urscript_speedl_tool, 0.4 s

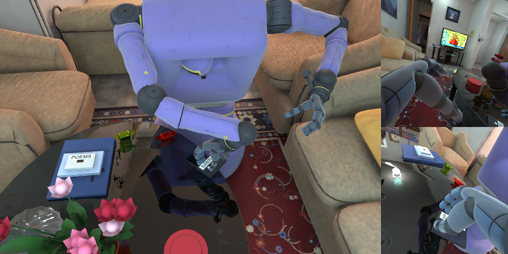R 43 748 543, -15 96 -23, -73 5 68, 29, tips 17 18 106, 26 63 107, 7 63 107. L 337 613 606, -78 52 -34, -26 23 94, 83, tips 17 11 104, 26 -92 107, 7 -92 107. Camera 814, -1 72 69, 100 2 0

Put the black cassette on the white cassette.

speedl(in_tool([-0.049, 0.006, -0.018, 0.27, -0.02, 0.68]), a=5) # right
rq_move(158) # right
set_thumb([0.000, 0.000, 0.000]) # right
set_index([0.000, 0.002, 0.000]) # right
set_middle([0.000, 0.002, 0.000]) # right
speedl(in_tool([0.000, 0.000, 0.000, 0.00, 0.00, 0.00]), a=5) # left
rq_move(0) # left
set_thumb([0.000, 0.000, 0.000]) # left
set_index([0.000, 0.000, 0.000]) # left
set_middle([0.000, 0.000, 0.000]) # left
